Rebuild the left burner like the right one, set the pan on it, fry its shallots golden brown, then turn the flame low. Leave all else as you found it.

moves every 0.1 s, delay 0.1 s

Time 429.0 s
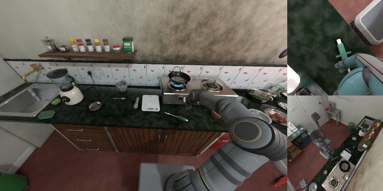C541 R584633381505547588497588453081t513489603i518589604m503589605e577561279 E503541

hold
hold
hold
hold
hold
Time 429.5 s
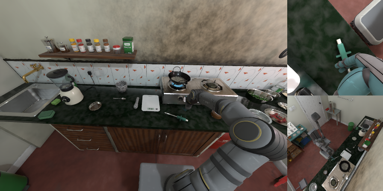C541 R584633381505547588497588453081t513489603i518589604m503589605e577561279 E503541

hold
hold
hold
hold
hold
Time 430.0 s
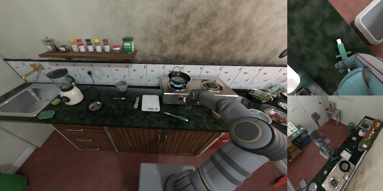C541 R584633381505547588497588453081t513489603i518589604m503589605e577561279 E503541

hold
hold
hold
hold
hold
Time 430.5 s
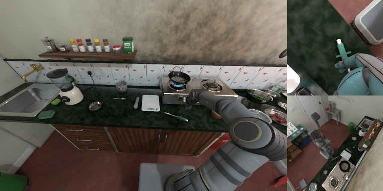C541 R584633381505547588497588453081t513489603i518589604m503589605e577561279 E503541

hold
hold
hold
hold
hold
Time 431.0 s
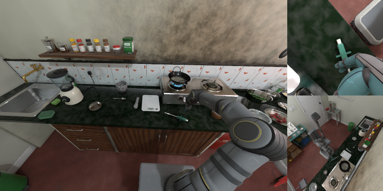C541 R584633381505547588497588453081t513489603i518589604m503589605e577561279 E503541

hold
hold
hold
hold
hold
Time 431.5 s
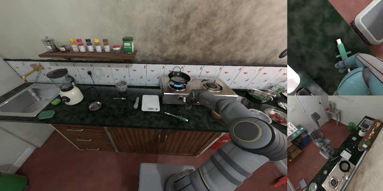C541 R584633381505547588497588453081t513489603i518589604m503589605e577561279 E503541

hold
hold
hold
hold
hold
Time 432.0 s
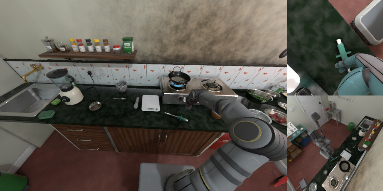C541 R584633381505547588497588453081t513489603i518589604m503589605e577561279 E503541

hold
hold
hold
hold
hold
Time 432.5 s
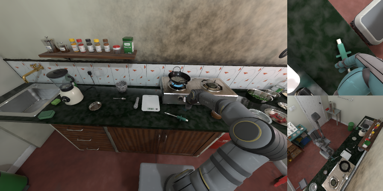C541 R584633381505547588497588453081t513489603i518589604m503589605e577561279 E503541

hold
hold
hold
hold
hold
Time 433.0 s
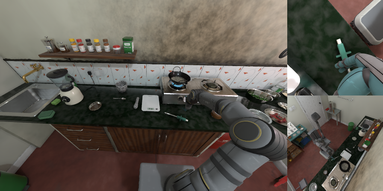C541 R584633381505547588497588453081t513489603i518589604m503589605e577561279 E503541

hold
hold
hold
hold
hold
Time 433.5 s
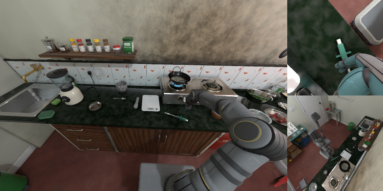C541 R584633381505547588497588453081t513489603i518589604m503589605e577561279 E503541

hold
hold
hold
hold
hold
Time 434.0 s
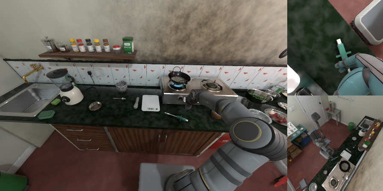C541 R584633381505547588497588453081t513489603i518589604m503589605e577561279 E503541

hold
hold
hold
hold
hold
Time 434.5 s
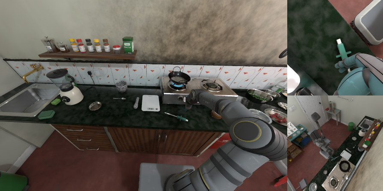C541 R584633381505547588497588453081t513489603i518589604m503589605e577561279 E503541

hold
hold
hold
hold
hold
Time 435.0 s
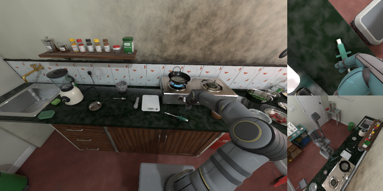C541 R584633381505547588497588453081t513489603i518589604m503589605e577561279 E503541

hold
hold
hold
hold
hold
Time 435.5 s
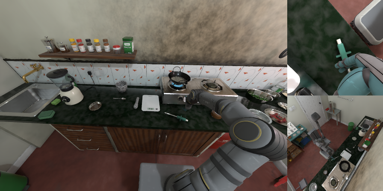C541 R584633381505547588497588453081t513489603i518589604m503589605e577561279 E503541

hold
hold
hold
hold
hold
